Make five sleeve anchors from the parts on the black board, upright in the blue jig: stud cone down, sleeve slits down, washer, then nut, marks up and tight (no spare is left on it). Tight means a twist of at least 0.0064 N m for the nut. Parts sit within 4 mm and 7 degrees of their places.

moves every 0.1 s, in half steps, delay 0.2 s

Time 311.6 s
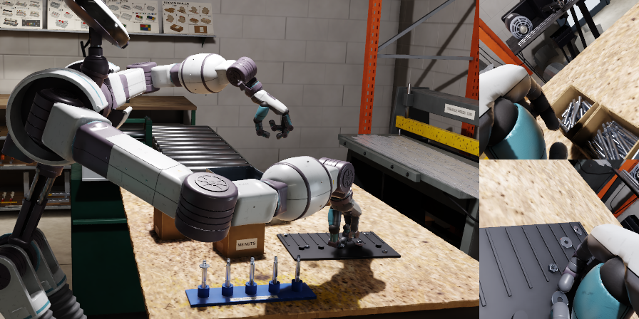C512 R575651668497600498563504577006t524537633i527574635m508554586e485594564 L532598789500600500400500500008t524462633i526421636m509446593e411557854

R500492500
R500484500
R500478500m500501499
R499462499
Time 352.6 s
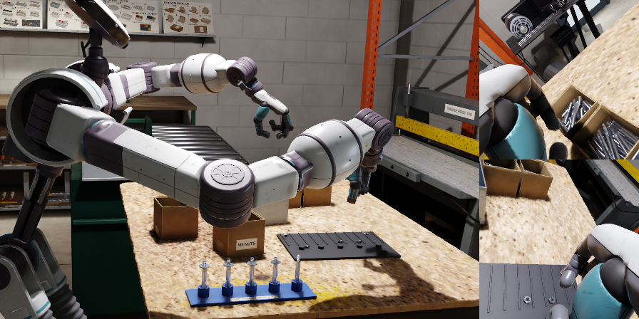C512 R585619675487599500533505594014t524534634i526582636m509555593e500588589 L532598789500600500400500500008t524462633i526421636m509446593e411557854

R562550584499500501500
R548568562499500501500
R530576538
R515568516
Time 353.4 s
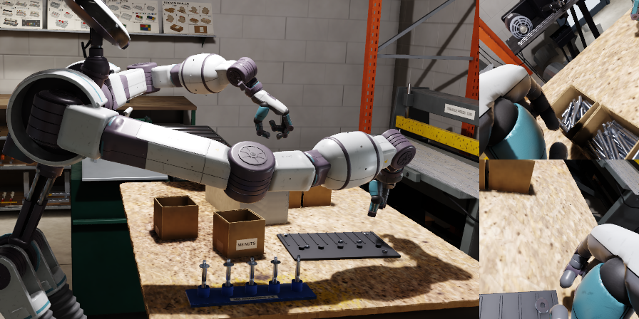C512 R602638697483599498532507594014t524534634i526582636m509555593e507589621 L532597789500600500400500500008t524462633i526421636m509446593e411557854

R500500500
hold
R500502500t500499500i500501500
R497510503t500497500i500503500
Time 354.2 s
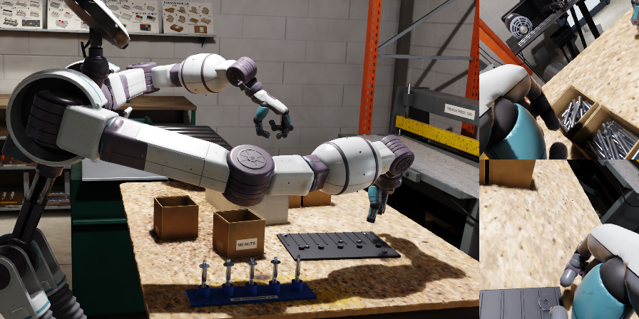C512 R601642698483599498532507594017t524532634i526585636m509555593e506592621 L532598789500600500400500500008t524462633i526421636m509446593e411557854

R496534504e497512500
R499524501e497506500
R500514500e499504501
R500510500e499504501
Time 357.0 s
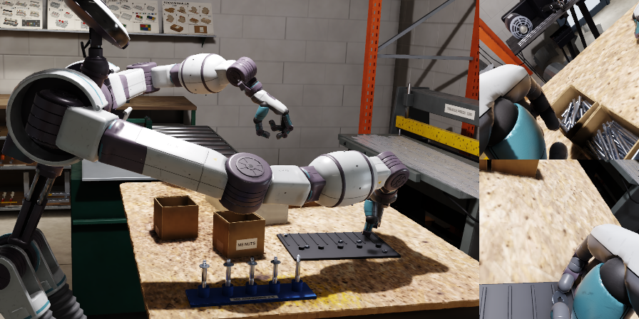C512 R599652700483599499532507595007t524537633i527575635m509554591e506596623 L532598789500600500400500500008t524462633i526421636m509446593e411557854

Rm500500496
Rm500500496
R500500500m500500496
R500496500
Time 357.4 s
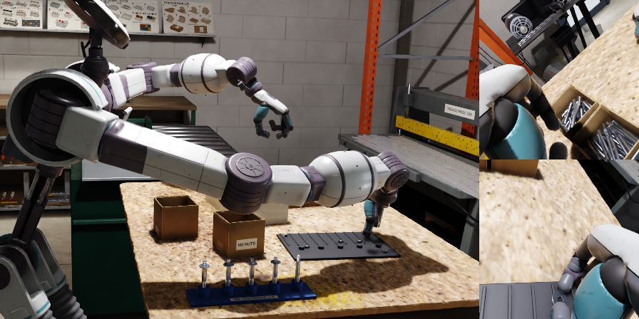C512 R599652700483599499532507595007t524537633i527575636m509554586e506596623 L532598789500600500400500500008t524462633i526421636m509446593e411557854

R500492500m500500496
R501486499t500503499i500496499m500501497
R500478500i500497499m500501499
R499462499m500500502
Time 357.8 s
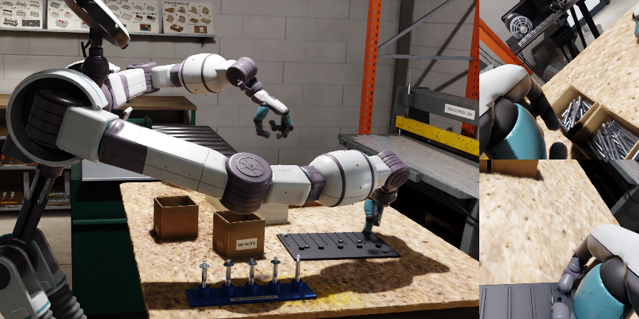C512 R599651700483599499532507594007t524537633i527574636m509554582e506595622 L532598789500600500400500500008t524462633i526421636m509446593e411557854

R497446494m500500503
R491426478501500501500m500500503
R480412461504500504500
R472406444504502507500e497472429
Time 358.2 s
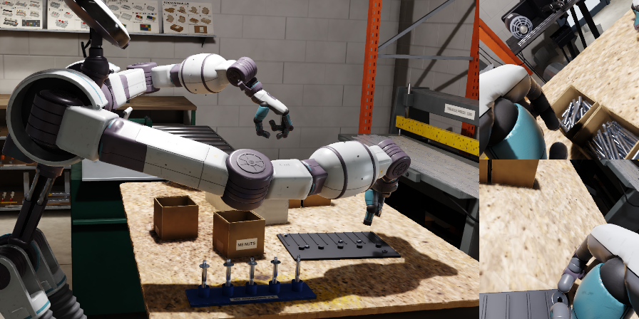C512 R599640699483599499532506595008t524537633i527574636m509555584e506592618 L532598790500600500400500500008t524462633i526421636m509446593e411557854

R467410432504502507500e493474422
R459432418504500507500e483490412
R449462405504500510500t500504499i501496498m500500499e473508402
R445486395505502511500m500500497e464520397
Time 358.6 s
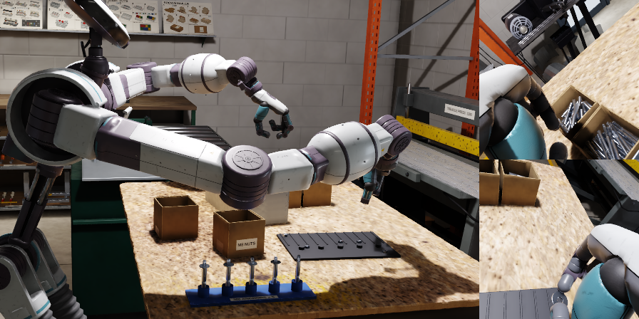C512 R591621685480598502533505594008t524537633i527574636m509555584e504587601 L532597789500600500400500500008t524462633i526421636m509446593e411557854

R445496392505502511500t500505498e458522400
R444500391505500511500i501495498m500500497e452520405
R444504391504500510500m500501497e449520408
R444500391504500510500e445516412
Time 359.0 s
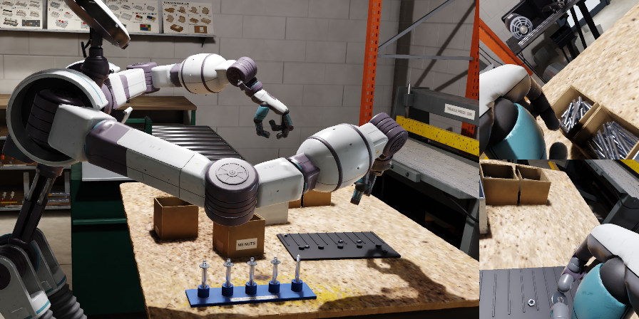C512 R579620663474596505533504594008t524537633i527574636m509555581e495592579 L532598789500600500400500500008t524462633i526421636m509446593e411557854

R443504392505502511500e443514416
R445502392505502511500e442508420
R444502391504500510500
R444504391504500510500
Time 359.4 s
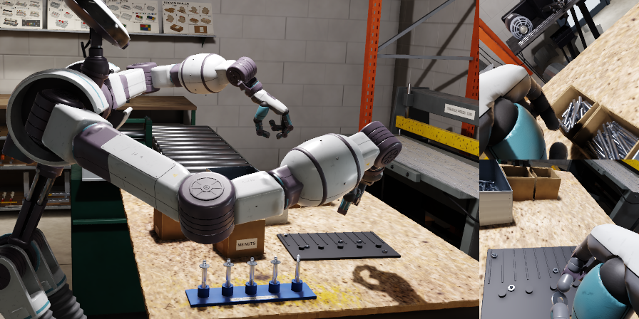C512 R567619641469595509534503594008t524537633i527574636m509556579e483595561 L532597789501600500400501500008t524462633i526421636m509446593e411557854

R444502391504500510500
R444502394504500510500
R444502394504500510500e433492437
R447504394507502510500e435486440
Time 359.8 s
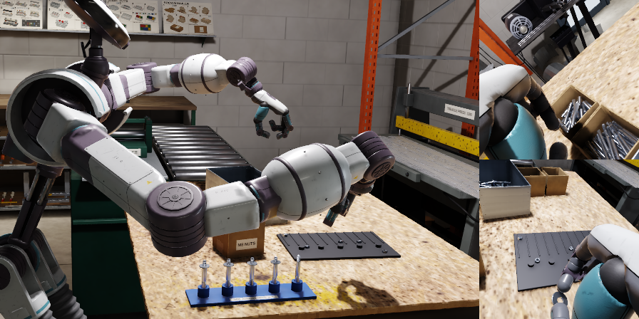C512 R555619618464592512534502594008t524537633i527574636m509556579e469596546 L532598789500600500400500500008t524462633i526421636m509446593e411557854

R449510399505502511500
R459524418505500511500
R472538444505500511500
R487544471504500510500
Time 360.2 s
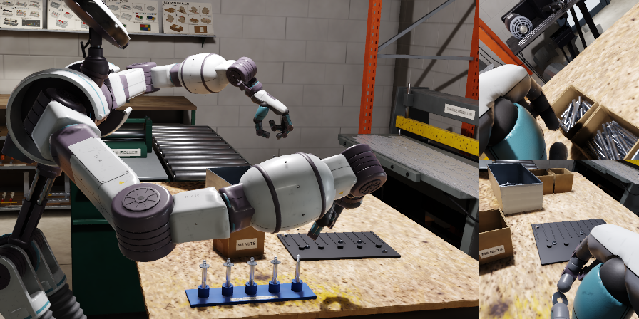C512 R544621598458589516536500593008t524537633i527574636m509556579e456594535 L532597789501600500400501500008t524462633i526421636m509446593e411557854

R497540491t501504499i500496498
R500524500t501503499i500497498m500499501
R500508500m500499503
Rm500499504
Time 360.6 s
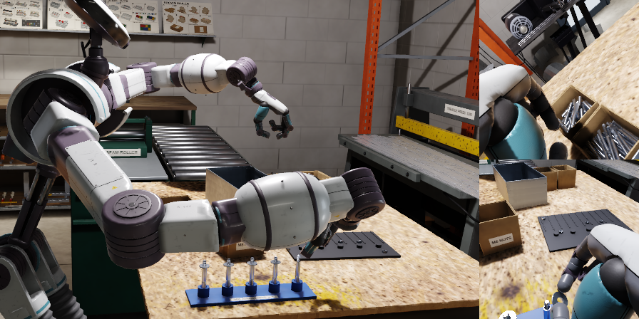C512 R542629595454587518536500593008t524537634i527574636m509556579e454597535 L532598789500600500400500500008t524462633i526421636m509446593e411557854

Ri500498499m500500504
R500500500500502497500
R496502501502504493500
R489502502502508487500
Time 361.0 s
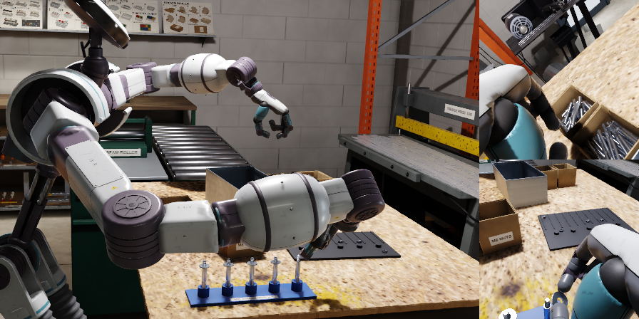C512 R542629595454587518536500593008t524537634i527574636m509555584e454597535 L532597789500600500400500500008t524462633i526421636m509446593e411557854

R484502504505510485500
R486500505503506489500
R489502505
R491504505501500499500
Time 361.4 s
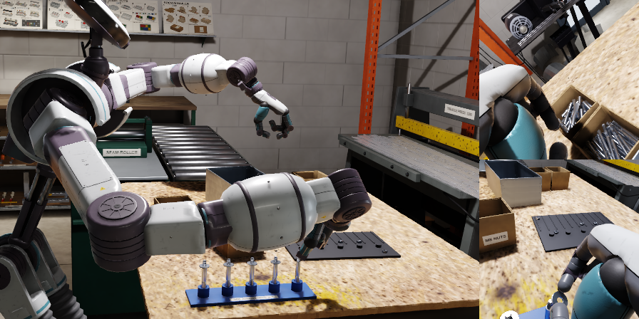C512 R540629595463590522540495591008t524537634i527574636m509555584e448597531 L532598789500600500400500500008t524462633i526421636m509446593e411557854

R494508503
R497508500
R499506501
R499504501
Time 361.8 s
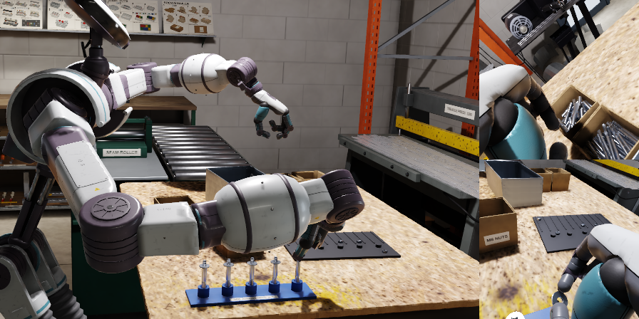C512 R539630596464591522540494591008t524537634i527574636m509555584e445597529 L532598790500600500400500500008t524462633i526421636m509446593e411557854

R496502501
R496502501
R496500501
R497500503
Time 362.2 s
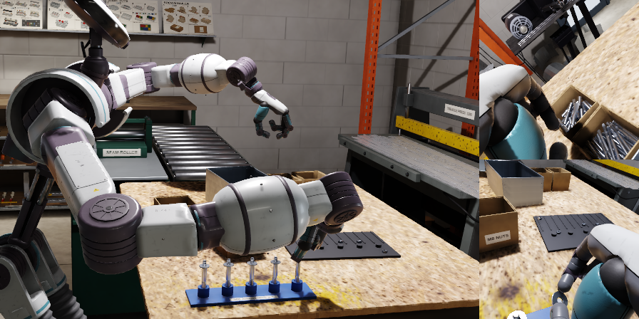C512 R538631597464591522541494591008t524537634i527574636m509555584e444597529 L532598789500600500400500500008t524462633i526421636m509446593e411557854

R496500501496500490500
R496500501492500477500
R494498503488500470500e463478475
R493498501488498467500
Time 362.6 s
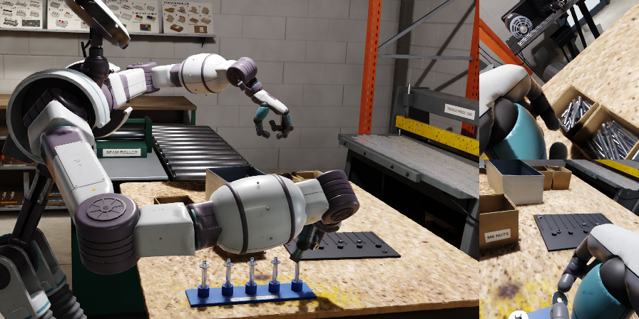C512 R538631597471594519540493591008t524537634i527574636m509555584e441596527 L532598789500600500400500500008t524462633i526421636m509446593e411557854

R493498501488498467500
R496500501490498469500
R496502501490500469500
R496504501490500469500
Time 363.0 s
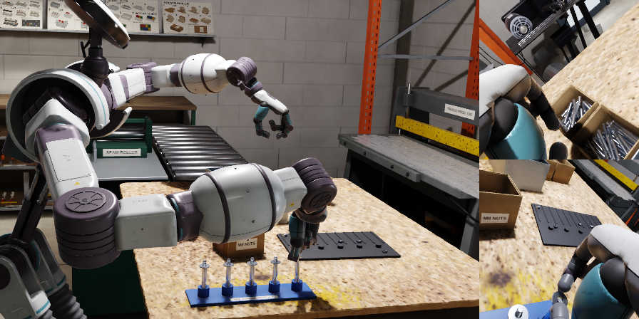C512 R537631597494599510537493593008t524537634i527574636m509555584e433592522 L532598789500600500400500500008t524462633i526421636m509446593e411557854

R496502501492498477500
R500502500498498489500
R503506500
R504508499
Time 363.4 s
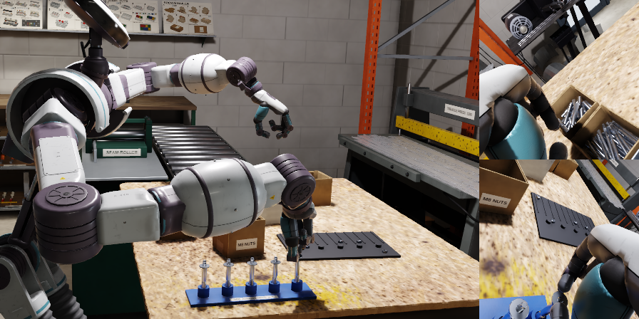C512 R537632597510599505535492593008t524537634i527574636m509555584e427589520 L532597789500600500400500500008t524462633i526421636m509446593e411557854

R501506499
R500506500
R500504500
R500502500
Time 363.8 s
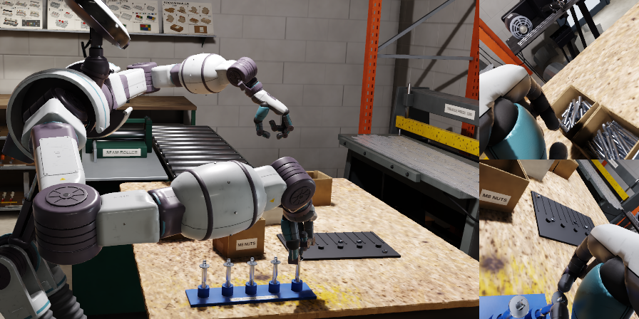C512 R538633597510599505535492593008t524537634i527574636m509555584e427590520 L532598789500600500400500500008t524462633i526421636m509446593e411557854

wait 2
Rt500502499i500498499m500500501
Rt500501500i500499500m500500501
Rt500499500i500501500m500500499
Rm500500499
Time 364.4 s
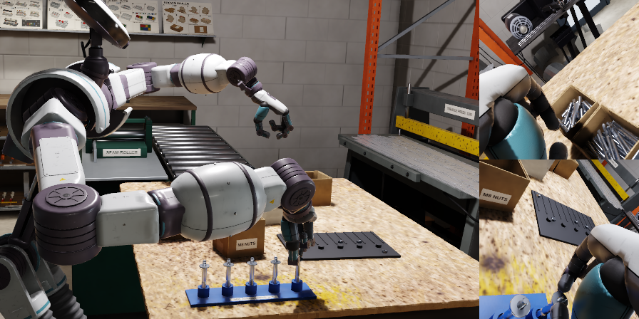C512 R538634597510599505535492593008t524537634i527574636m509555585e427590520 L532598789500600500400500500008t524462633i526421636m509446593e411557854

Rt500498500i500502500
Rt500499500i499504500m500499504
Rt500501500m500499506
Rt500502500m500500507
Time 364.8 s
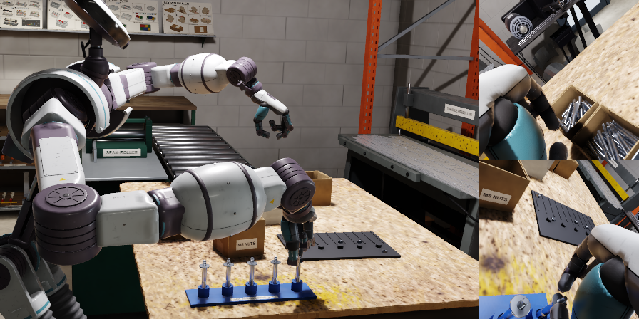C512 R538634597510599505535492593010t524535634i526577636m509555585e427590520 L532598789500600500400500500008t524462633i526421636m509446593e411557854

R500498500
R500494500m500500503
R500484500t500501500
R500464500
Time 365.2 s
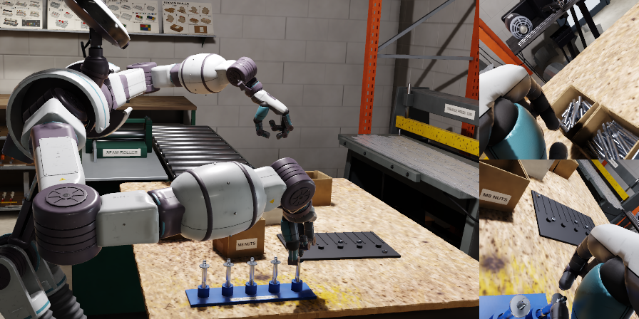C512 R538633597510599505535492593009t524537634i526579636m509554592e427590520 L532598789500600500400500500008t524462633i526421636m509446593e411557854

R504448507
R519440532497494503500
R539446559496488504500e586518540
R558468585496488504500e610526556
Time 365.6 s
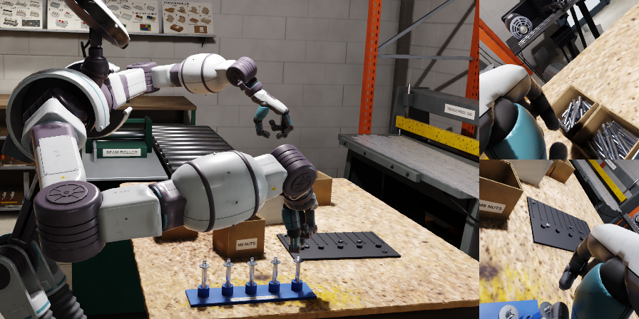C512 R538625598510599505535492593008t524538633i526579636m509554592e428589520 L532597789500600500400500500008t524462633i526421636m509446593e411557854

R569490600496490504500e617530569
R569500605496490504500e615530579
R569496603497490503500e608518583
R566498603497492503500e601512584
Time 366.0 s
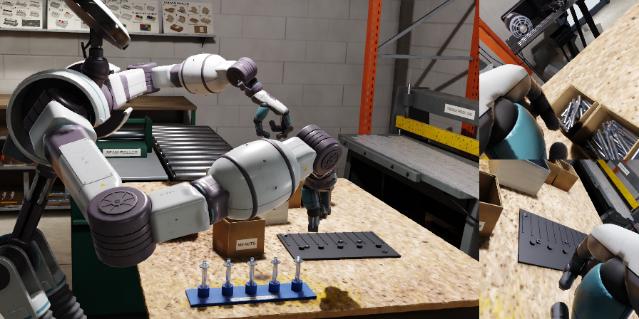C512 R551620616506600503527496596008t524538633i526579636m509554592e449594530 L532598789500600500400500500008t524462633i526421636m509446593e411557854

R567500604497492503500e596508588
R569500605497492500500e592502592
R570500604497492500500e585496596
R569502603497492500500e580490600
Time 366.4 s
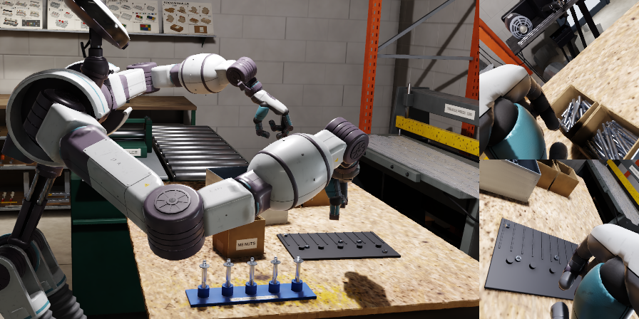C512 R567619640503600501519498598008t524538633i526579636m509554593e476597554 L532597789500600500400500500008t524462633i526421636m509446593e411557854

R568502601497490500500
R566506603496490501500
R565516601496492501500
R561538591497492500500
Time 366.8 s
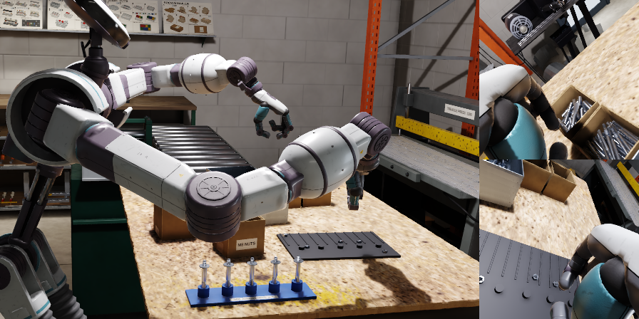C512 R581620662501600499512501599008t524538633i526579636m509554592e493594577 L532598789500600500400500500008t524462633i526421636m509446593e411557854

R551558575497492500500
R535570552497492500500
R522570529e510514543
R510560510e500518514
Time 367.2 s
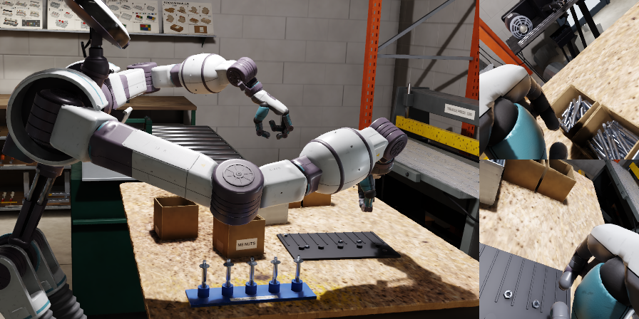C512 R592630678499600497506503600008t524538633i526579636m509554593e502594598 L532598790500600500400500500008t524462633i526421636m509446593e411557854

R503542500500500497500
R499522496
hold
R500500500
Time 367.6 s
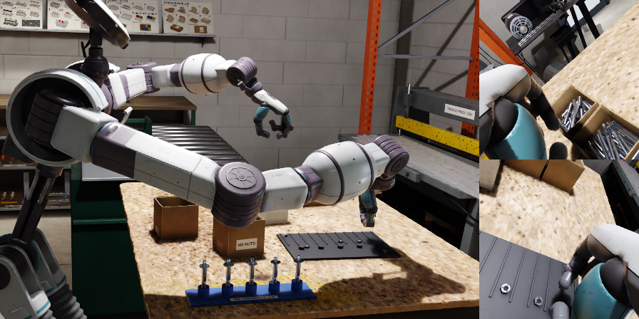C512 R593639679500600496505504600008t524538633i526579636m509554593e501597600 L532597789500600500400500500008t524462633i526421636m509446593e411557854

hold
hold
R497512503
R491524505501498501500
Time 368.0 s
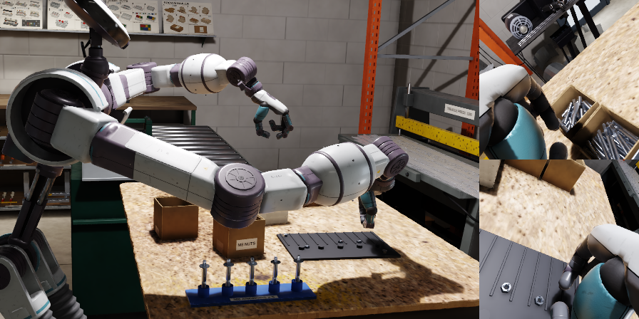C512 R593639680500600496505504600008t524538633i526579636m509554593e501597600 L532598789500600500400500500008t524462633i526421636m509446593e411557854

R488536508
R490538510
R491536508
R496532504
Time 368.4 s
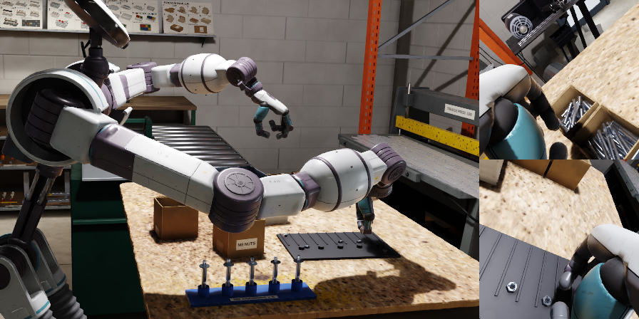C512 R591646681499600497504503600008t524538633i526579636m509554593e500601600 L532598789500600500400500500008t524462633i526421636m509446593e411557854

R499522501
R500516500
R500510500
hold
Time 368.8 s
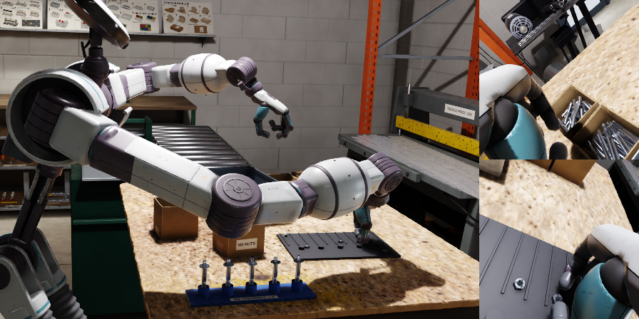C512 R591651682499600497504503600008t524538633i526579636m509554593e499603600 L532597789500600500400500500008t524462633i526421636m509446593e411557854

R500502500
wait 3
R500502500
hold
hold
Rt500503500i501496500
Rt500504500i501495500
R500502500t500504500i501494500
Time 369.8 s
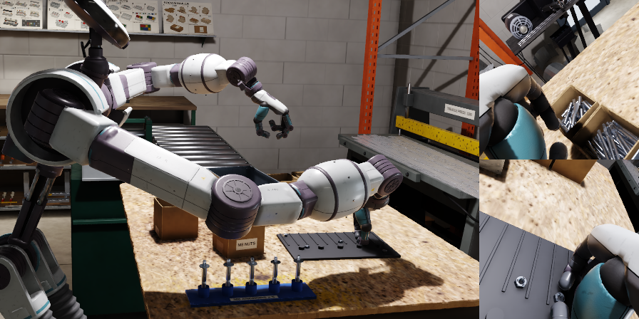C512 R591652682499600497504503600007t524538633i526578636m509554593e499604601 L532598789500600500400500500008t524462633i526421636m509446593e411557854

R500502500t500503500i500495500
Rt500503500i500495500
Rt500503500i501495500
Rt500500499i500499499
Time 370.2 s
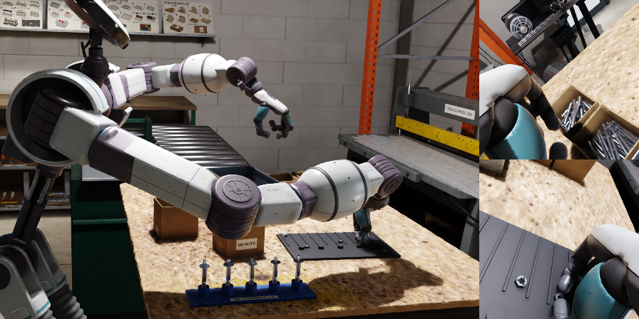C512 R591652682499600497504503600000t524542634i527571636m509554593e499604601 L532598789500600500400500500008t524462633i526421636m509446593e411557854

Rt501502498i501498498m500500498
R500504500m500499496
Rt500504499i500496499
Ri500496499m500500496
